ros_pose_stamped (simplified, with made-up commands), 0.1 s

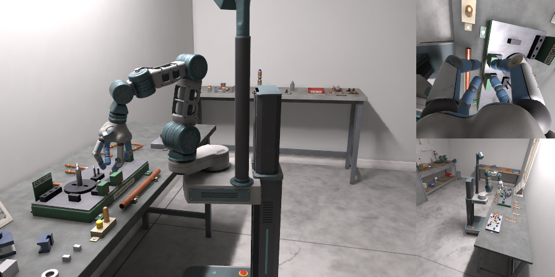R 397 268 173, 23 1 -97, 67 -73 15, 36, tips 0 -28 157, 28 0 158, 0 27 158, -28 0 157. Base. Camera -41 1366 606, 8 -95 -29, -100 -8 -2
pose: {position: {x: 0.3969, y: 0.2678, z: 0.1731}, orientation: {x: 0.923, y: 0.368, z: 0.108, w: 0.040}}
gripper: {position: 0.0360}
thumb: {thumb_x: 0.0000, thumb_y: -0.0277, thumb_z: 0.1573}
index: {index_x: 0.0280, index_y: 0.0000, index_z: 0.1576}
middle: {middle_x: 0.0000, middle_y: 0.0273, middle_z: 0.1575}
ring: {ring_x: -0.0277, ring_y: 0.0000, ring_z: 0.1572}
base: {forward: 0.0000, left: 0.0000, turn_left: 0.000}

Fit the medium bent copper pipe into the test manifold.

pose: {position: {x: 0.3970, y: 0.2675, z: 0.1731}, orientation: {x: 0.923, y: 0.368, z: 0.108, w: 0.041}}
gripper: {position: 0.0362}
thumb: {thumb_x: 0.0000, thumb_y: -0.0279, thumb_z: 0.1579}
index: {index_x: 0.0279, index_y: 0.0000, index_z: 0.1577}
middle: {middle_x: 0.0000, middle_y: 0.0276, middle_z: 0.1575}
ring: {ring_x: -0.0275, ring_y: 0.0000, ring_z: 0.1571}
base: {forward: 0.0061, left: -0.0001, turn_left: -0.022}
